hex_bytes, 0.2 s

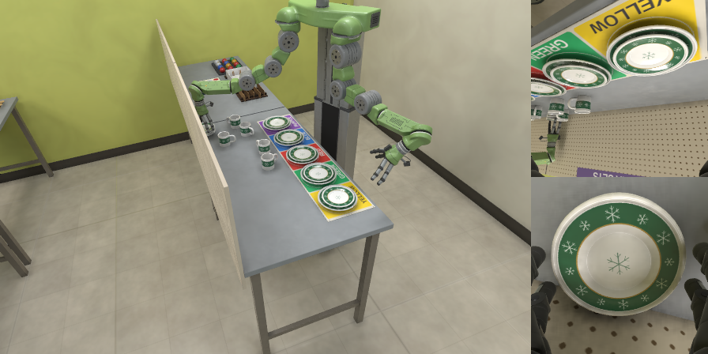R -465 1042 1921, 1 100 0, 64 0 -77, 126, tips 18 -72 147, 18 71 147, -18 71 147, -18 -71 147. L 418 945 1240, -65 74 14, -22 0 -98, 126, tips 19 101 127, 18 -102 129, -18 -102 128, -18 102 129. Base. Camera 1919, -4 61 79, 100 7 0

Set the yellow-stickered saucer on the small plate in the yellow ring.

8007FC83A80080080000A800800800800800800800800800800800800800800800800800800000800800800800800800800800800800800800800800800
